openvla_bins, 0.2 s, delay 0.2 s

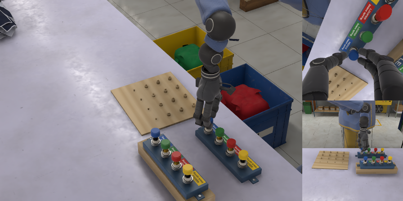R 199 60 1726, 5 78 62, -51 56 -65, 31, tips 0 -27 176, 15 26 178, -15 26 179. Base. Camera 2124, -4 -78 -62

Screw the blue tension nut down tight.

127 129 128 125 71 84 51 128 128 128 128 128 128 128 128 128 128 128 128
